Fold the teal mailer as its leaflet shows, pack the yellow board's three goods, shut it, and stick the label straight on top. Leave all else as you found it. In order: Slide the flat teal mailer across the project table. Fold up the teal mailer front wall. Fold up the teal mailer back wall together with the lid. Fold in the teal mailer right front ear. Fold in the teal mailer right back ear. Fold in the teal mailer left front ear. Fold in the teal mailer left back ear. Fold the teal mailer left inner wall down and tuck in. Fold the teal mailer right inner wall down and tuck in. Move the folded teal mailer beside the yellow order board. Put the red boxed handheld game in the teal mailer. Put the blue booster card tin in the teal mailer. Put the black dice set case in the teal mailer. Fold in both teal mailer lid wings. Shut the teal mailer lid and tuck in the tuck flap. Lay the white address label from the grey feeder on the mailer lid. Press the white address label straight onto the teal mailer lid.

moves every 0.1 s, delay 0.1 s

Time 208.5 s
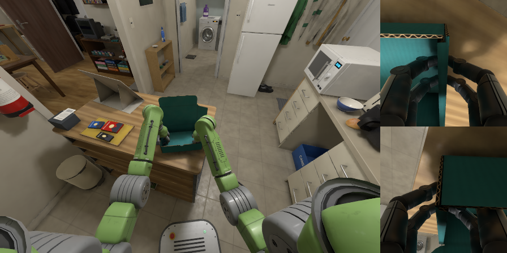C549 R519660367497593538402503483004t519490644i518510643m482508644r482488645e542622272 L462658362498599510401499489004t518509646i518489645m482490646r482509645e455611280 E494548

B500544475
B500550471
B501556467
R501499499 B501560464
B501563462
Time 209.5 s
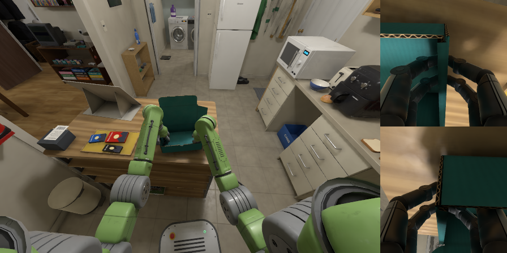C548 R520660368497593538402504483004t519490644i518510643m482508644r482488645e544622273 L463658362499599511401500489004t518509646i518489645m482490646r482509645e457611281 E494548

B500550470
B500544474
B500535479
B500526485
B500516490
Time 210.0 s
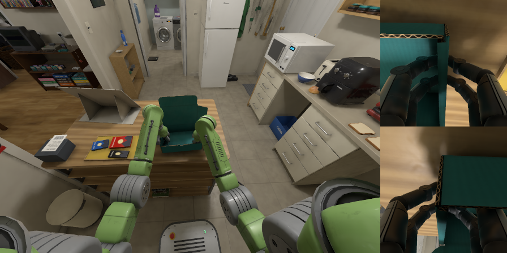C548 R521660368497593538402504483004t519490644i518510643m482508644r482488645e546622273 L463658362499599511401500489004t518509646i518489645m482490646r482509645e459611280 E494548

B500507496
hold
hold
hold
hold
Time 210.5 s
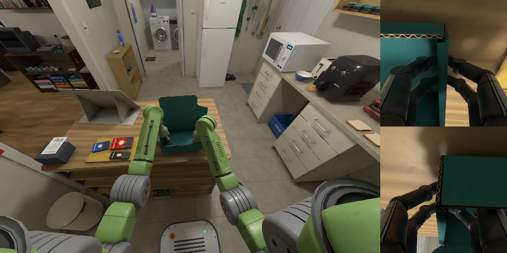C549 R520660367497593537402504483004t519490644i518510643m482508644r482488645e545622273 L462658362499599510401500489004t518509646i518489645m482490646r482509645e458611280 E494548

hold
hold
hold
hold
R501504499 L501504499
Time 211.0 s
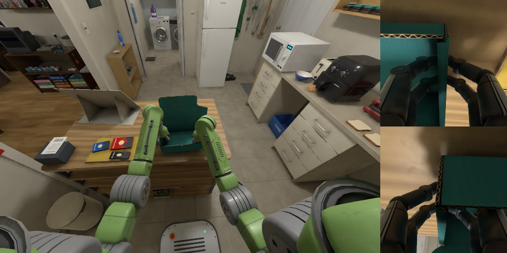C548 R520660367497593537402504483004t519490644i518510643m482508644r482488645e546622273 L463658362499599510401500489004t518509646i518489645m482490646r482509645e459611280 E494548

R500510499 L500509499
R500512499 L500512499
R500510499 L500510499
R500507499 L500508499
R500505498 L500505499
